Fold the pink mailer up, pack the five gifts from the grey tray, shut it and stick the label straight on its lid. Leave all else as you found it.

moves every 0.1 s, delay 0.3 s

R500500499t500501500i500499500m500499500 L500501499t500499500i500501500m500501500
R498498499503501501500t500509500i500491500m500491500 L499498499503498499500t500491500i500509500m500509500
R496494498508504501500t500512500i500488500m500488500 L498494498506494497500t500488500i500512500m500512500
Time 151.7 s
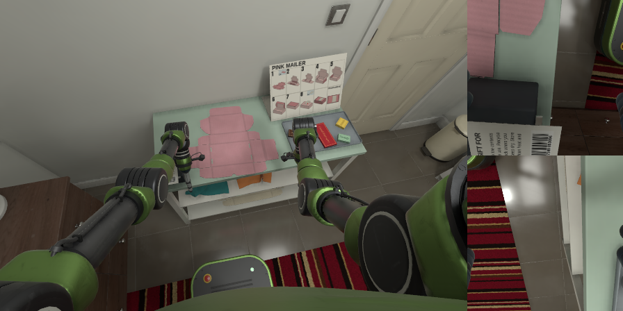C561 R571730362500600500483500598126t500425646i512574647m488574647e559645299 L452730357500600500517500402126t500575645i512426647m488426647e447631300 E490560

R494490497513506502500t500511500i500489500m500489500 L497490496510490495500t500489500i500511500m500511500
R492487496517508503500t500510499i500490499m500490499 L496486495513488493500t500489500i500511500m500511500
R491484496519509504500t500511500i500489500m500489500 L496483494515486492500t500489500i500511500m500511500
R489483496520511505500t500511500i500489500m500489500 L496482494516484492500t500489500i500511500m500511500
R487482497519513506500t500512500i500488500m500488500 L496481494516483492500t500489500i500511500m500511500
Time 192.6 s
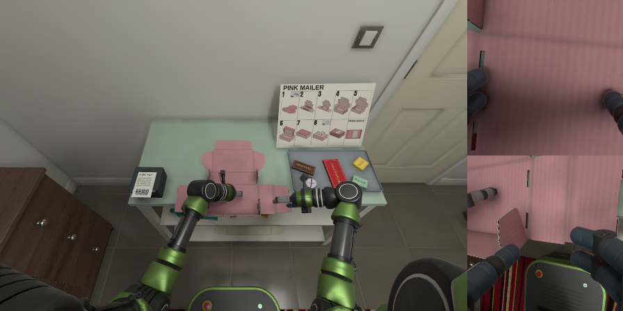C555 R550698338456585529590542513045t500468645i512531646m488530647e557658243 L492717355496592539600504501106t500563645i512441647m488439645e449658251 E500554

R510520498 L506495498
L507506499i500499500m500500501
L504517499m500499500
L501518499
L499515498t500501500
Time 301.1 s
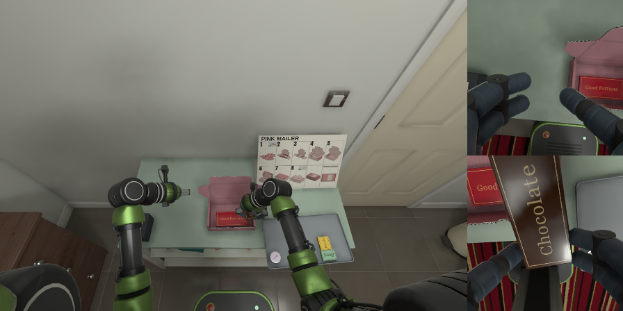C555 R517721332500600501600500502040t500472646i512528644m488530646e556657242 L450686339499590544600500502026t500522645i512479646m488479647e449657227 E500554

R448491510502506501500
R463494506501504500500
hold
R494499499
hold
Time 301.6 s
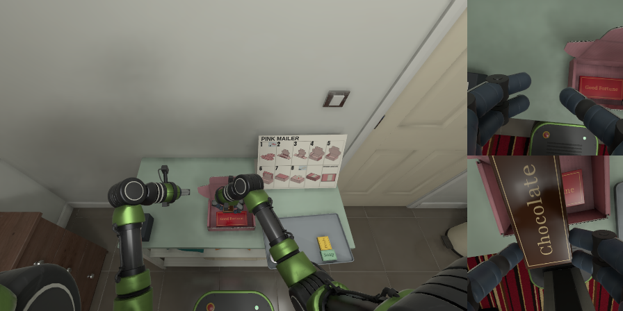C555 R495717337501600503600500492040t500472646i512528644m488530645e551656250 L450686339499590544600500502026t500522645i512479646m488479647e449657226 E500554

R501500498
hold
R501502498 L500503499
R501507498e493502517 L500508499e496508520
R500515498e493510517 L500516499e496516520
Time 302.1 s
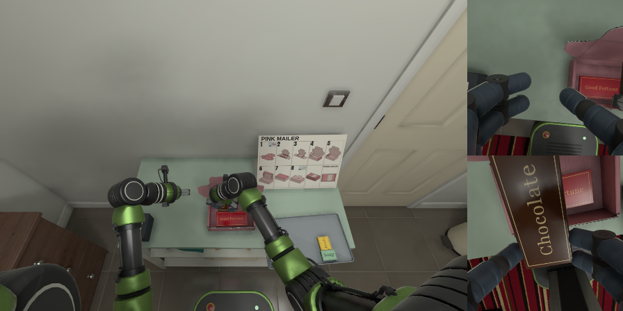C555 R491716337501600503600500491040t500472646i512528644m488530645e549656252 L450686339499590544600500502026t500522645i512479646m488479647e449657226 E500554

R500524498e493518517 L500524498e496524520
R500531499e493522517 L500531498e496528519
R501532499e493523517 L500532498e496529519
R501531499e493523517 L500532498e496529518
R501529498e494523516 L501530498e496528519
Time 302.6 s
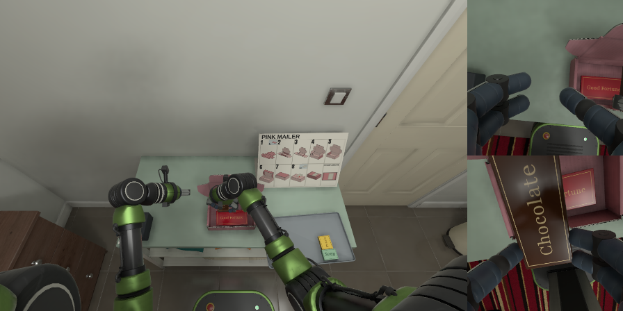C555 R492717337501600503600500491040t500472646i512528644m488530645e549654252 L450687339499590544600500502026t500522645i512479646m488479647e449656227 E500554

R500527498e493523516 L501528498e496528519
R500526498e494523516 L501527498e496528519
R500526498t500516496i500488498e493523516 L500527498e496528519
R500526498e494523516 L500527498e496528519
R500527498e494523516 L500527498e496528519
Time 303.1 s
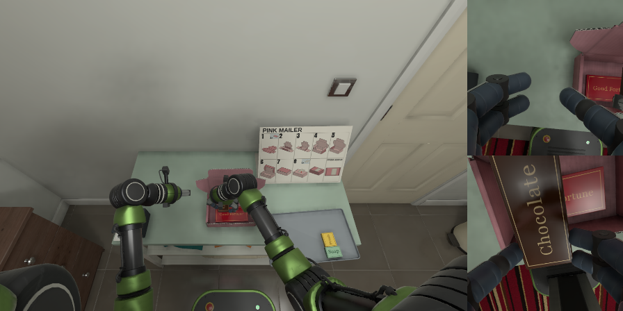C555 R492718337500600504600500491040t500472646i512528644m488530645e549654253 L450688339499590544600500502026t500522645i512479646m488479647e449656227 E500554

R500526498e494523516 L500526499e496528519
R500522499e494523515 L500522499e496528520
R501514499e494517515 L500515499e496522520
L500507498
hold
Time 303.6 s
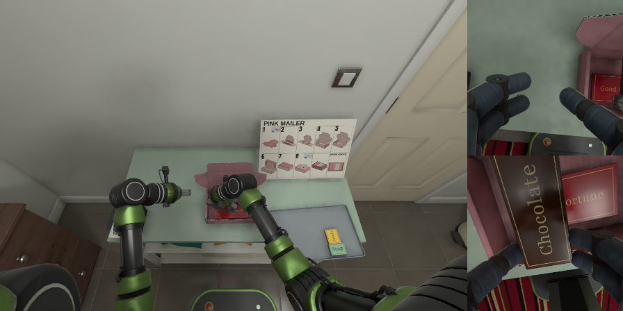C555 R492718338500600503600500491040t500472646i512528645m488530645e549654253 L450688339499590544600500502026t500522645i512479646m488479647e449656227 E500554

R500501498
hold
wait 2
R500515500498500503500
R499528500496500505500
R499538501495500507500
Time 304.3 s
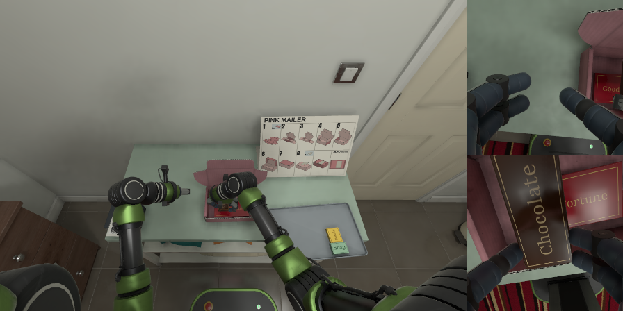C555 R492716338501600503600500491040t500472646i512528645m488530645e549655253 L450686339499590544600500502026t500522645i512479646m488479647e449657228 E500554

R499537501496500506500
R500531500
R500524498
R500514498500500501500
hold
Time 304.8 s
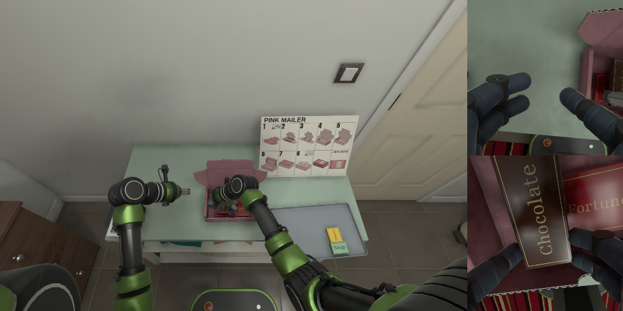C555 R491726338494600499599505491040t500472646i512528645m488530645e548655256 L450686339499590544600500502026t500522645i512479646m488479647e449657228 E500554

hold
hold
Rt500512497i500491498m500490498
Rt500504499i500497499m500497499
Rt500499500i500501500m500501500
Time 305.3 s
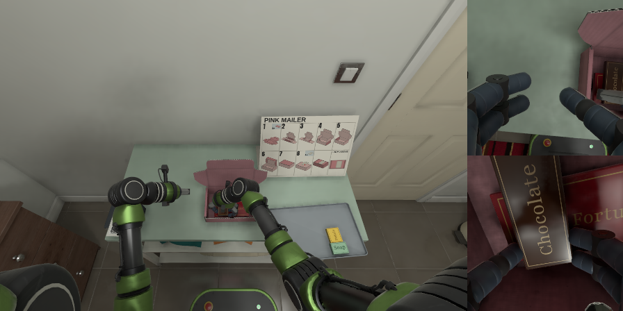C555 R491733338493600498599507491040t500472646i512528645m488530646e548654258 L450686339499590544600500502026t500522645i512479646m488479647e449657227 E500554

Rt500498500i500502500m500502500
Rt500497500i500503500m500503500
Rt500496500i500504500m500504500
Rt500493500i500505501m500505501
Rt500495499i500502501m500502501
Rt500497499i500501501m500499500
Rt500500499m500498500
Ri500501501
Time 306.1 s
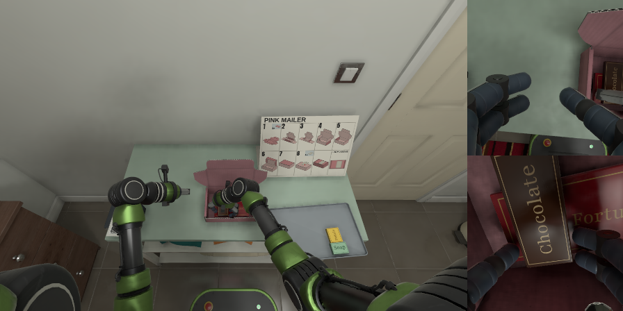C555 R491733338493600498599507491050t500467646i512533645m488535646e548654258 L450686339499590544600500502026t500522645i512479646m488479647e449657228 E500554

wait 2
R501499498 L501498499
R501492498i500502501e494486518 L501492499e496492518
R500483498e494476518 L500483499e496483518
R500475499i500501500e493468519 L500476498e496475517
R500474498i500499500e493466519 L500475498e496473517
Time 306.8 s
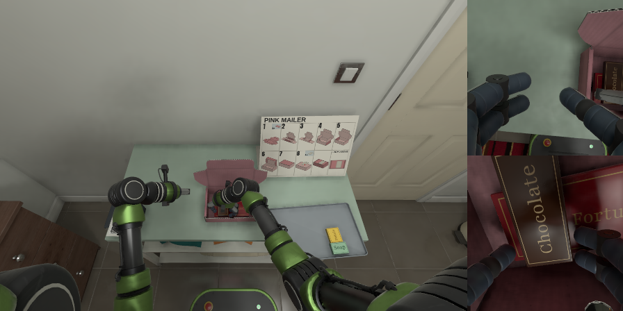C555 R491732338493600498599507491053t500464645i512534647m488534646e548654258 L450686339499590544600500502026t500522645i512479646m488479647e449657228 E500554

R500478498e493471519 L500479498e496478518
L500487498
hold
hold
hold
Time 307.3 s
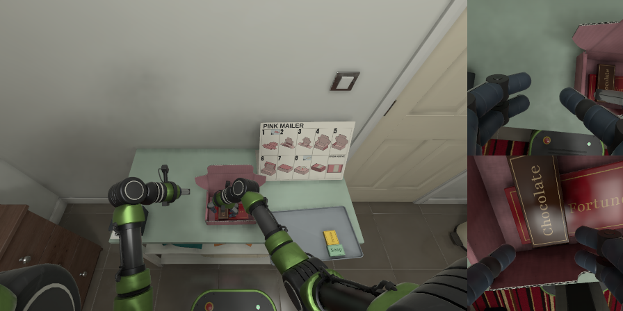C555 R491733338493600498599507491053t500464645i512535647m488534646e548655258 L450686339499590544600500502026t500522645i512479646m488479647e449658227 E500554

R510483494501500499500t500492501i500509500m500509501
R521470489503499499500t500483501i500517500m500517501
R539470480504499498500t500481500i500519499m500519500 L501501498
R553483474504499498500i500513499
R562495469503499498500
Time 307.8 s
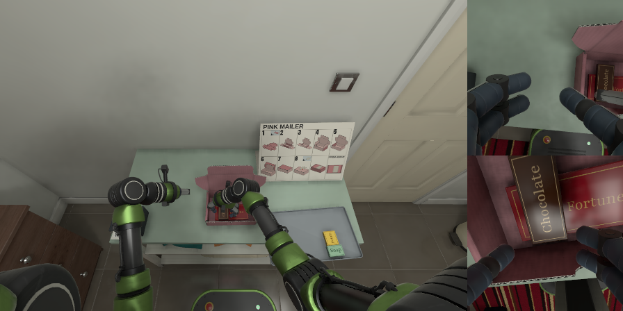C555 R492730337493600498599507491060t500461646i512538647m488538647e548654257 L450686339499590543600500502026t500522645i512479646m488479647e449657227 E500554

R565500469503499498500
R565501469503499498500
R564502468504499498500
R563503466503499498500
R562505463503499498500
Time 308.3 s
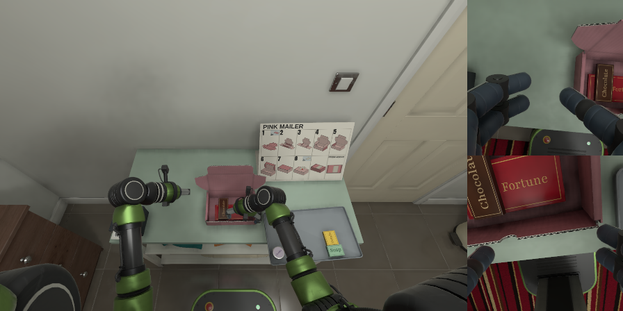C555 R514724328495600504600505493092t500444645i512554646m488554646e557657239 L450686339499590544600500502026t500522645i512479646m488479647e449657227 E500554

R561507461502499498500
R560510459502499498500
R559510458502499498500
R559511458502499498500
R558510458502499498500
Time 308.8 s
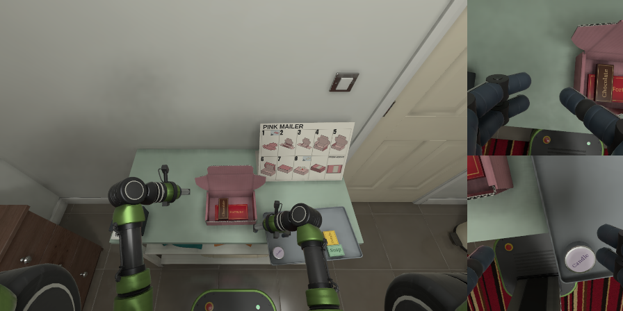C555 R540725314496600508600504495093t500444645i512554646m488554646e557656220 L450686339499590544600500502026t500522645i512479646m488479647e449657228 E500554

R559511458502500498500
R559511457
R559512458501500498500
R554519460501499498500
R547524466
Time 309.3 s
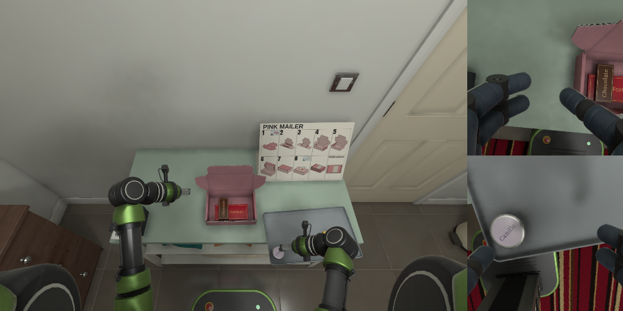C555 R564729297497599512600503496093t500444645i512554646m488554646e545653211 L450686339499590544600500502026t500522645i512479646m488479647e449657228 E500554

R532521476
R518513487
hold
hold
hold
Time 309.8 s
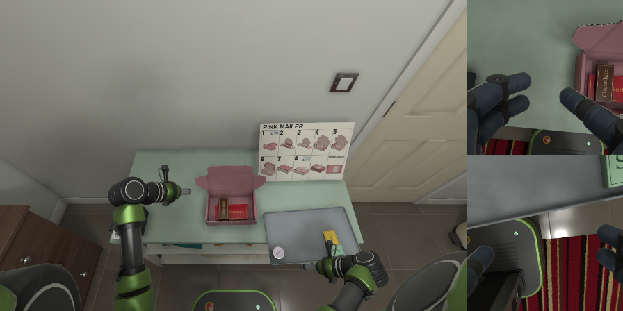C555 R583736284498599514600502496093t500444645i512554646m488554646e537654220 L450686339499590544600500502026t500522645i512479646m488479647e449657228 E500554

hold
hold
R501512499499500500500
R501522502498500500500
R501528507497500500500
R501525512496500499500
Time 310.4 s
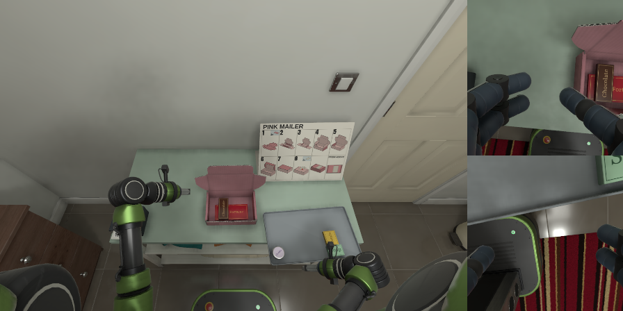C555 R584736284499599513600502497093t500444645i512554646m488554646e537654221 L450686339499590544600500502026t500522645i512479646m488479647e449657228 E500554

R501516517
R502508520498501500500
R503502523500502500500
R505501527
R505501530501503500500
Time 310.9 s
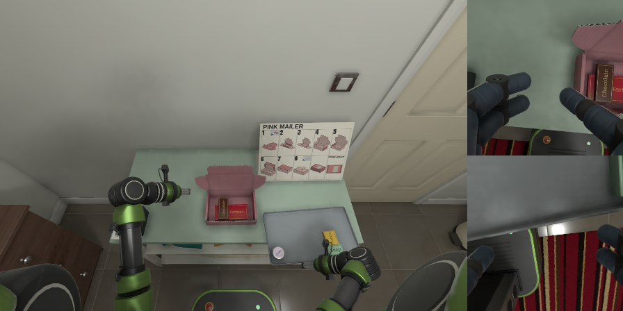C555 R584745287500600509600501497093t500444645i512554646m488554646e543655224 L450686339499590544600500502026t500522645i512479646m488479647e449657228 E500554

R506500532
R506500533500503500500
R505500533500503500500t500501500
R505500533
R505500530501502500500
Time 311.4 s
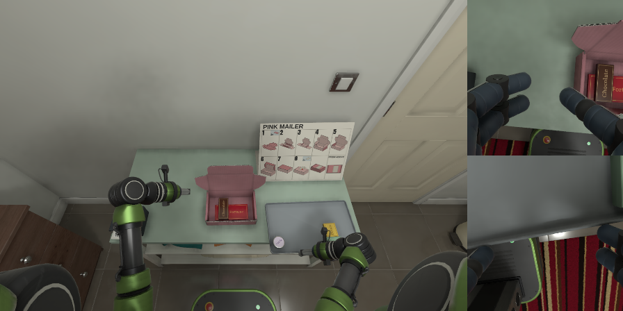C555 R585746299500600508600501493093t500444645i512554646m488554646e550657229 L450686339499590544600500502026t500522645i512479646m488479647e449657228 E500554

R505500527501502500500
R504501523
R503501518500502501500
R503500514
hold
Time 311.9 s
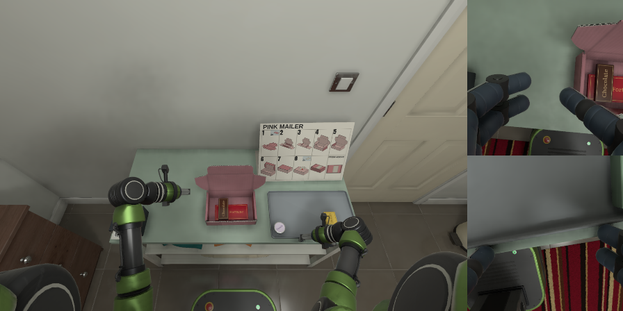C555 R587746313500600508600500490092t500445645i512554646m488554646e557657237 L450686339499590544600500502026t500522645i512479646m488479647e449657227 E500554

R501498503
R500488496502500500500
R500475492503500500500
R500465492504500500500
R500462495504500500500
